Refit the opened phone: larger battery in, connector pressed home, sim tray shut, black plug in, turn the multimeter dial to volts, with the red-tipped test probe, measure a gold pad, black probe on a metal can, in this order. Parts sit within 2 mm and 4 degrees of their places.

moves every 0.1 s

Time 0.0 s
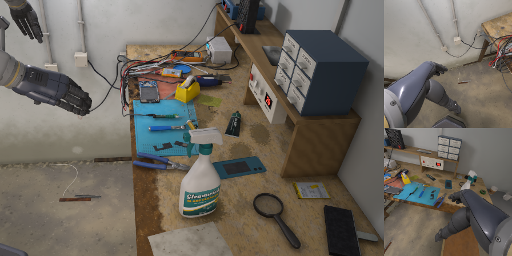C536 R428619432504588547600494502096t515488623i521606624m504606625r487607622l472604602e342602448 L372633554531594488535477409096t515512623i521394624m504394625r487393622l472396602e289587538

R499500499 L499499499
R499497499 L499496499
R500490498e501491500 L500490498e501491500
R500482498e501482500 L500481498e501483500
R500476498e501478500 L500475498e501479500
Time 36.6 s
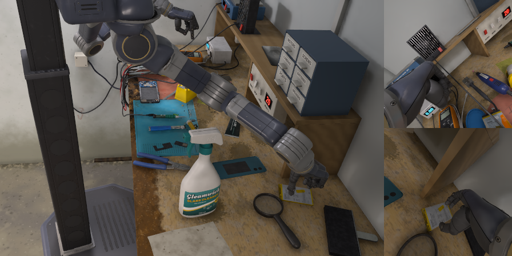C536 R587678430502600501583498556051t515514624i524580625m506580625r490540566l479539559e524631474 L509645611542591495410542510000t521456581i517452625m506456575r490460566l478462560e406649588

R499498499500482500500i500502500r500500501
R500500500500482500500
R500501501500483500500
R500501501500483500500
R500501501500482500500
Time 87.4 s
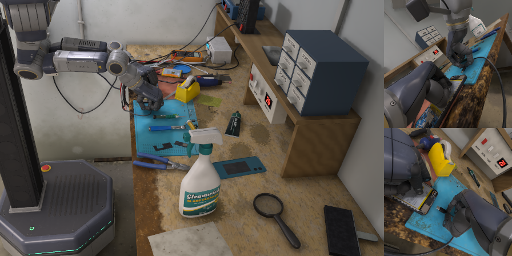C536 R474688530501600500599499513000t517537606i519552608m507545563r490543556l478542551e372645527 L470684554546581463438559552000t521456581i517449626m506456575r490460566l478462560e357657585

R505502499
Li502511496
hold
Li501512496
hold
Li502512495
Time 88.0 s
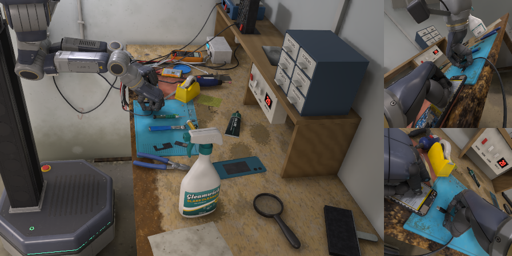C536 R475688529501600500599499513000t517537606i519552608m507545563r490543556l478542551e373646527 L471684554546581463438559552000t521456581i517450625m506456575r490460566l478462560e357658585

hold
Li502511496
hold
hold
hold
R501501502499502501500e499494509 Li502510496
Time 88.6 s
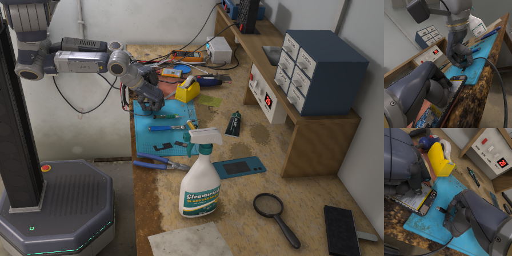C536 R475688529501600500599499513000t517537606i519552608m507545563r490543556l478542551e373646527 L471684554546581463438559552000t521456580i517451625m506456575r490460566l478462560e358658585

R501501504499504501500e498488516
R501501505499503500500e498488515
R501501503e499491511
R501501502e500495507
hold
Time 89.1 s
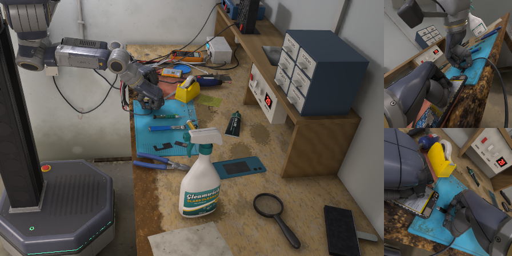C536 R474688531501600499600500509000t517537606i519552608m507545563r490543556l478542551e372641534 L471684554546581463438559552000t521456580i518451625m506456575r490460566l478462560e358658585

Li501509496
hold
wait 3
R501501500t502512494
hold
Li501508497
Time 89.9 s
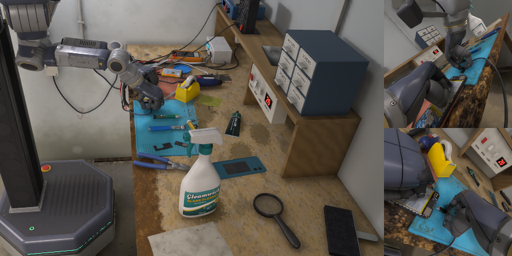C536 R474688531501600499600500509000t518537606i519552608m507545563r490543556l478542551e372641534 L471684554546581463438559552000t521456580i517452625m506456575r490460566l478462560e358658585

hold
Li501507497
hold
Li501507497
Li501506497
hold
Li500505498
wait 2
R502501501e500495504 Li500504498
R502501502499501500500e500491509
R502502503e500490511
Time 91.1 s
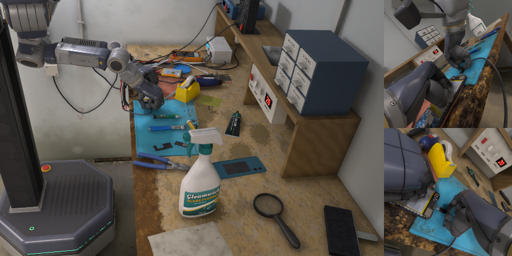C536 R474688532501600498600499509000t518537606i519552608m507545563r490543556l478542551e372639536 L471684554546581463438559552000t521456580i517451625m506456575r490460566l478462560e357657585

R501502503e501492510 Li500504498
R501501504e500491509 Li500503498
R501501504e500490509
R501502504e500490509
R500502506e500491508 Li500503499
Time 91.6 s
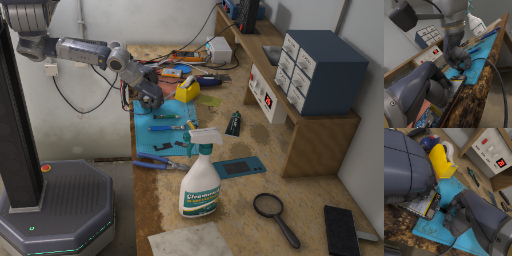C536 R474688533501600497600499508000t517537606i519552608m507545563r490543556l478542551e372634541 L471684554546581463438559552000t521456580i517451625m506456575r490460566l478462560e357658585

R500501507e499493506 Li500502499
R500501508
R501502508
hold
Li499502499
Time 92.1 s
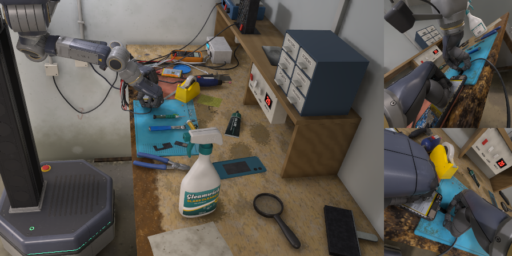C536 R474688534501600497600499508000t517537606i519552608m507545563r490543556l478542551e372632542 L471684554546581463438558552000t521456580i517450625m506456575r490460566l478462560e357658585

hold
Li499501499
R500502508
R500502510
hold
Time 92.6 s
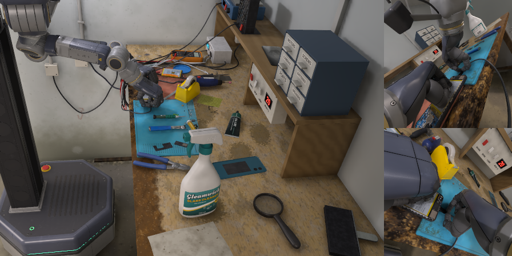C536 R474688535501600497600499508000t517537606i519552608m507545563r490543556l478542551e372631543 L471684554546581463438558552000t521456580i517450625m506456575r490460566l478462560e357658585

Li499501499
hold
Li499500499
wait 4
R501501504 Li499500500
R502501502
R502501499
